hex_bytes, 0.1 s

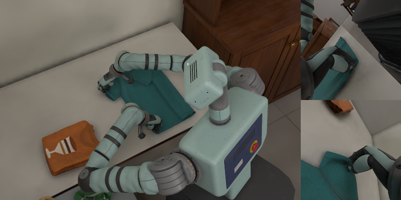R -195 1318 1038, -7 99 12, -94 -3 -34, 0, tips 15 37 102, 19 47 105, 7 45 104. L 28 1317 818, 0 100 0, -86 0 -51, 0, tips 13 -41 101, 18 -46 105, 1 -45 104. Base. Camera 1331, 1 80 60, 100 -1 0

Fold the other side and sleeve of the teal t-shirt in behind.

7FC7FF7D7800800800FFF8008008008008008008008008007FF8027F47E57FA800FFF800800800800800800800800800800800800
